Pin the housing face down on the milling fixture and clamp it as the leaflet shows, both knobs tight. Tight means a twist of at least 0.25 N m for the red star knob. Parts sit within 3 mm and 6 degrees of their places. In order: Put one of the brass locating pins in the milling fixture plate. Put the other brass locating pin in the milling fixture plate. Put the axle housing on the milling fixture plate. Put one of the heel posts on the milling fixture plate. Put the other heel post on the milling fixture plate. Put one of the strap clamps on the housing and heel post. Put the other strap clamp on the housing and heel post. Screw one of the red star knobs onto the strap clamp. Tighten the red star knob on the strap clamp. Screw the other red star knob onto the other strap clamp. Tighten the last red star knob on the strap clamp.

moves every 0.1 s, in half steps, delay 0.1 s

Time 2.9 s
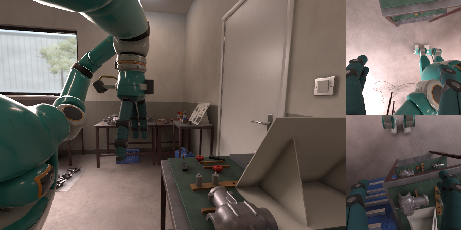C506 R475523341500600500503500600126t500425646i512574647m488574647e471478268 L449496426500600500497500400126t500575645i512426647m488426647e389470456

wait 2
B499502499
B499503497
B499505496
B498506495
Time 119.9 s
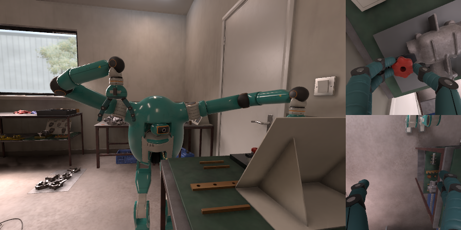C506 R436523436500600500599500514126t500425646i512574647m488574647e367487451 L637552432500600500404500528031t500525645i512478647m488476646e610502502

hold
Lt500490497i500507498m500506499
L502500499500500500500t500497499i500503499m500502499
Lt500501500i500499500m500499500
L500502500t500502500i500498500m500498500
L501500502500498500500t500503500i500496500m500496500
L509498507500494500500t500503500i500496500m500496500
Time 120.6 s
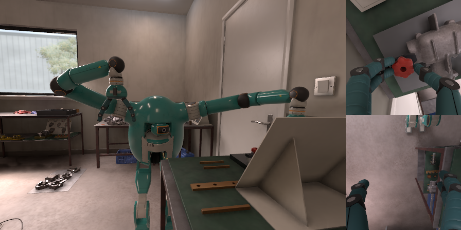C506 R436523436500600500599500514126t500425646i512574647m488574647e367487451 L637552432500600500404500528035t500528645i512476647m488475646e610502502

L519496516500488500500t500503500
L531498522500482500500i500498500m500499500
L538498523500476500500
L543500515500474500500t500496499
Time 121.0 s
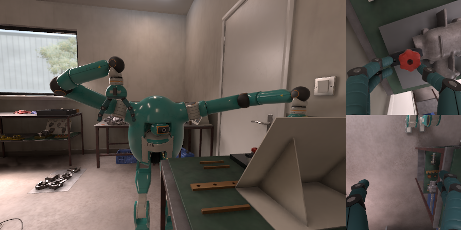C506 R436523436500600500599500514126t500425646i512574647m488574647e366487451 L642552436500600500402500518046t500535646i512473647m488472646e610501504

L546502501500474500500t500493499
L539502480499472498500t500490499
L525502460499472498500t500489498
L502502452500472500500
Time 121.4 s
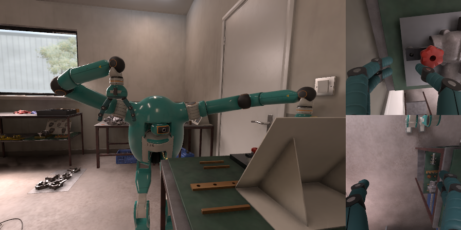C506 R437523437500600500599500514126t500425646i512574647m488574647e367487451 L651552436500600500400500498039t500528645i512472647m488472646e609503500

L483502459500472500500
L469500472500472500500t500504501
L460500486500474500500t500507502
L453500502500474500500t500510503
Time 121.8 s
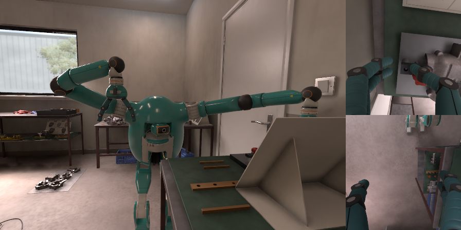C506 R436523436500600500599500514126t500425646i512574647m488574647e367487451 L647552429500600500402500478031t500520642i512472647m488472646e607504491

L451500518501474502500t500513503
L459500538503474501500t500514503
L476500551503474501500t500509502
L493500551501474502500t500504501
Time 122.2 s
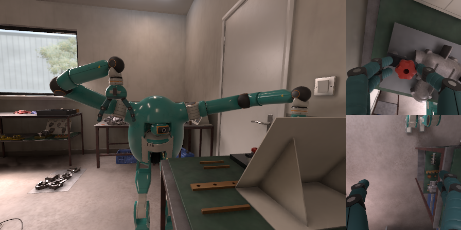C506 R436523436500600500599500514126t500425646i512574647m488574647e366487451 L639552433501600500409501459044t500534646i512472647m488472646e610502501

L507502545501474502500t500501500
L521500535501474502500t500496499i500498500
L531500524500474500500t500493499
L541500509500474500500t500489499
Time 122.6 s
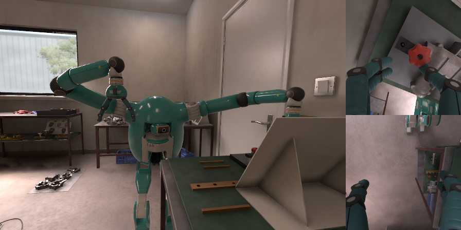C506 R436523436500600500599500514126t500425646i512574647m488574647e366487451 L640552442499600500418500442051t500540646i512472647m488472646e611500510

L547500494499472498500t500487498
L543502467497468497500t500487498e493504457
L521506450498470501500t500495499e489504446
L494502455500472500500t500501500
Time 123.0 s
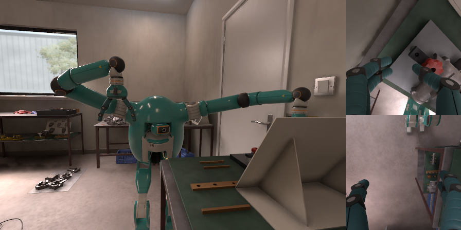C506 R437523436500600500599500514126t500425646i512574647m488574647e367487451 L648552440500600500431500428036t500524644i512470647m488472646e611501507

L475498465500472500500t500504501
L461498473500472500500t500507502
L449500480501474502500t500512503
L438500495501478502500t500515504
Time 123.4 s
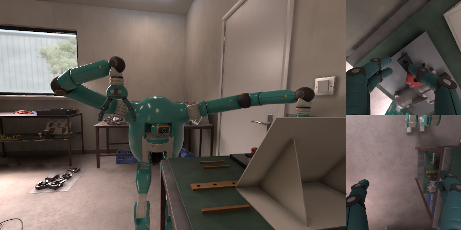C506 R437523436500600500599500514126t500425646i512574647m488574647e367488451 L646552434501600500449500414029t500518642i512470647m488472646e609501501

L428498514502480504500t500518504
L442496539503478501500t500509501
L473496546500476500500t500503500
L497504540501476502500t500497500
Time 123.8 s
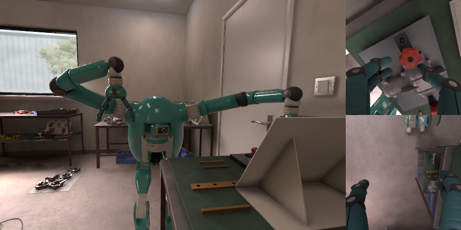C506 R436523437500600500599500514126t500425646i512574647m488574647e366488451 L634552438501600500465500406047t500536646i512470647m488472646e611500508

L510504535501474502500t500494499m500499500
L524500531501472502500t500492499
L540500525502472499500t500490499
L552502505501470497500t500491499
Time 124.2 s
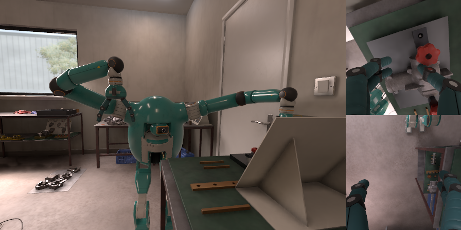C506 R435523436500600500599500514126t500425646i512574647m488574647e366488451 L634552445499600500481500402045t500533646i512470647m488471646e611499516

L553502481499466498500
L523504462501472502500t500501500
L503502455500474500500t500504501
L485500454500474500500t500507501
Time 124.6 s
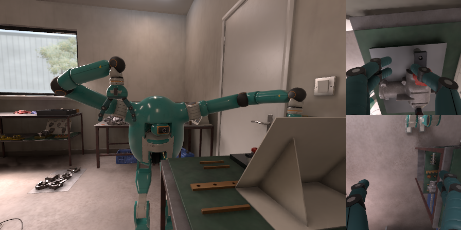C506 R437523436500600500599500514126t500425646i512574647m488574647e367488451 L643552442500600501504501400033t500521643i512470647m488471646e611500511

L470500454498474501500t500511502
L452500461498476501500t500513503
L434500471501478502500t500512502
L441500498503478501500
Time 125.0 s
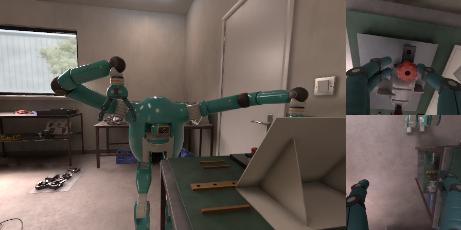C506 R437523436500600500599500514126t500425646i512574647m488574647e367488451 L637553434500600500524500403046t500534646i512470647m488471646e610501505

L455500516501476502500t500499500
L471502529501474502500t500496500
L482502535501474502500
L501500539500474500500t500493499
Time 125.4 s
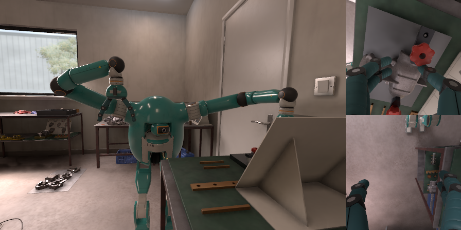C506 R436523436500600500599500514126t500425646i512574647m488574647e366488451 L628553438500600500542500409048t500536646i512470647m488471646e611500510

L517498536500474500500
L537500528502470499500t500496499
L545502510500470500500
L540504488500472500500t500504501
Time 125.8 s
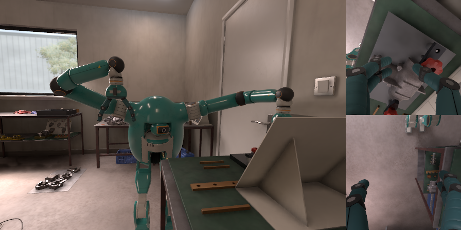C506 R436523437500600500599500514126t500425646i512574647m488574647e367488451 L631552444500600500559500419037t500525644i512470647m488471646e611498517

L533504469500474500500t500506502
L519504456501476502500t500509502
L505502448501476502500t500511502e492506445
L490502450500482500500t500511502e492500454
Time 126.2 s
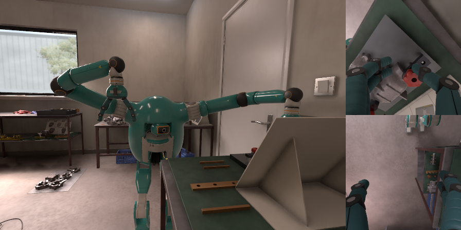C506 R437523437500600500599500514126t500425646i512574647m488574647e367488451 L638553440500600500575500434038t500526645i512470647m488471646e611500511

L484502461500488500500
L495502478
L510502487t500498500
Lt500496500
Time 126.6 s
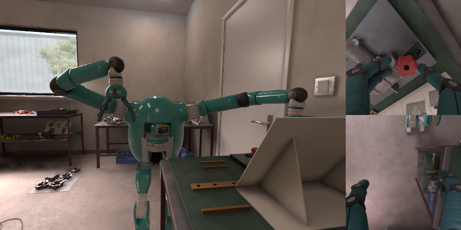C506 R436523436500600500599500514126t500425646i512574647m488574647e366487451 L636553432500600500580500440047t500535646i512470647m488471646e610500503

L503502497t500496499
Lt500497499
hold
hold
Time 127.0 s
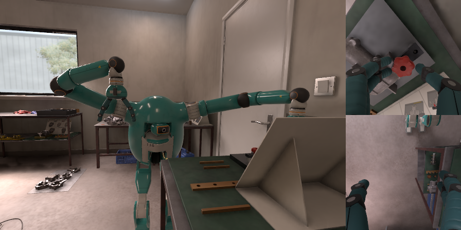C506 R436523436500600500599500514126t500425646i512574647m488574647e366487451 L637553432500600500580500439043t500531645i512470647m488471646e610501502

L488498498
L477494496
L468494496
L461498499
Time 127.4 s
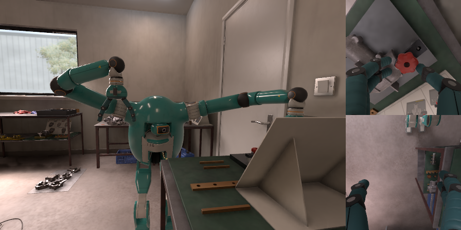C506 R436523436500600500599500514126t500425646i512574647m488574647e367487451 L634552431500600500580500439045t500533646i512470647m488471646e610500503

L461500510t500497500
L464500523t500494500
L476500536
L491500547t500492499
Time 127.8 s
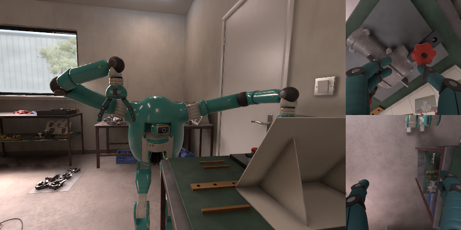C506 R436523436500600500599500514126t500425646i512574647m488574647e366487451 L626552433500600500579500439045t500533646i512470647m488471646e610499507

L511502547t500495499
L530500542
L540502525t500502500
L544504508t500505501
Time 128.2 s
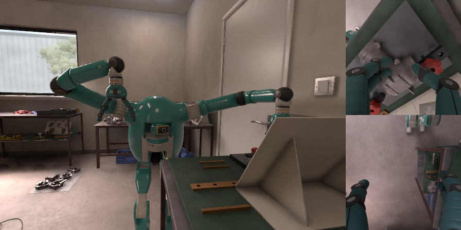C506 R436523437500600500599500514126t500425646i512574647m488574647e366487451 L628552442500600500579500439037t500525645i512470647m488471646e611498515

L542504491t500507501
L538502476t500510502
L529502460t500512502
L519502451t500511502
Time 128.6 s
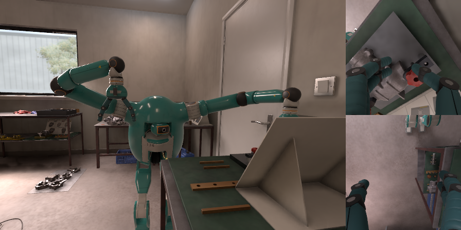C506 R436523437500600500599500514126t500425646i512574647m488574647e367487451 L637552441499600501580501440038t500526644i512470647m488471646e611499512

L503502455t500508501
L496500469499500498500t500502501
L496500484t500497500
L500504494
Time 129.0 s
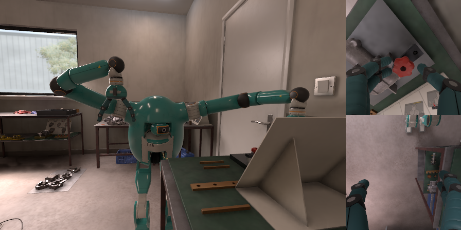C506 R436523436500600500599500514126t500425646i512574647m488574647e366487451 L637553432500600500580500440047t500535646i512470647m488471646e610501503

L502504499
hold
Lt500499500
hold
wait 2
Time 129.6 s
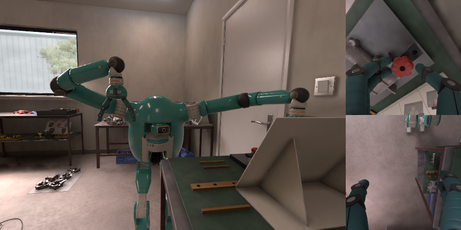C506 R436523436500600500599500514126t500425646i512574647m488574647e367487451 L638553432500600500580500440043t500531646i512470647m488471646e610501502

L499500498500546500500t500494500i500506500m500504501
L499500498499584498500
L500500500499564498500t500494500
L500500500500524500500t500494500i500501500m500505500
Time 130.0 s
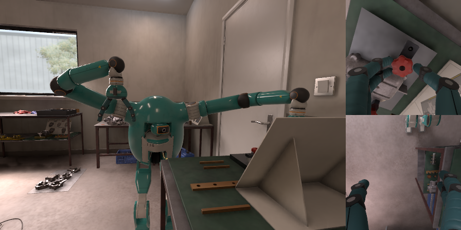C506 R436523436500600500599500514126t500425646i512574647m488574647e367487451 L638553432500600500552500415036t500526646i512474647m488474647e610502502

L500500500t500499500m500506500
L500500500500506500500t500495499i500505499m500504499
L500500500500534500500t500489496i500510497m500508497e497492499
L500500500499566498500t500487495i500511497m500509497
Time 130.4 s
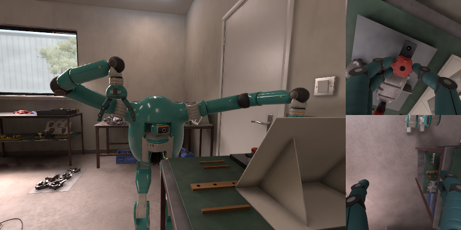C506 R436523436500600500599500514126t500425646i512574647m488574647e367487451 L638553432500600500543500410033t500525646i512475647m488476647e610502502

L499500498497592499500
L498500501497608499500t500487496i500511497m500510497
L498498501497614499500
L498500501499616498500
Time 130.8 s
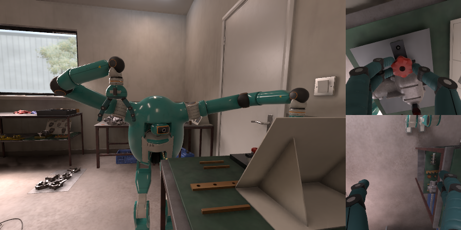C506 R436523436500600500599500514126t500425646i512574647m488574647e367487451 L637553432500600500474500403031t500524645i512476647m488476647e610501502

L500500500499614498500t500486495i500511497m500510497
L501498502499616498500t500485495m500511497
L501498502497616499500i500512497
L501498502497616499500t500483494i500513496m500512496
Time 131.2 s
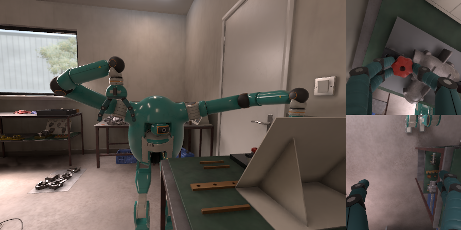C506 R436523436500600500599500514126t500425646i512574647m488574647e367487451 L637553432500600500409500458031t500524646i512476647m488476646e610502502

L501498502497614499500m500513496e500492500
L501498502499616498500
L501498502499614498500t500482494m500512497
L503498501499612498500
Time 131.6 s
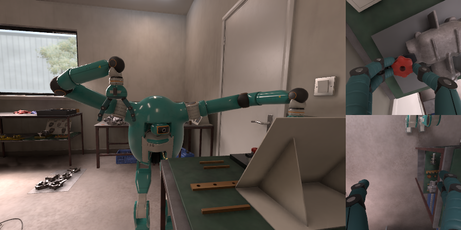C506 R436523436500600500599500514126t500425646i512574647m488574647e367487451 L637553433500600500409500541030t500524646i512476647m488477646e610501503

L503498501500602500500
L502498499500586500500
L499498498498552501500
hold
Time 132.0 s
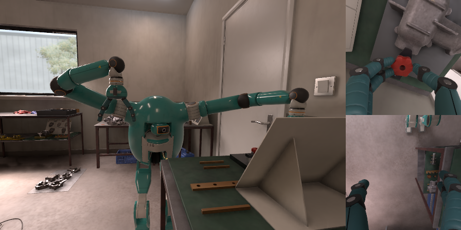C506 R436523436500600500599500514126t500425646i512574647m488574647e367487451 L638553433500600501454499589030t500524646i512476647m488477646e610502503

L499498498500506500500
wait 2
Lt500486495i500511497m500508497
Lt500495499i500504499m500503499
Lt500501500i500499500m500499500
Lt500502500i500498500m500498500
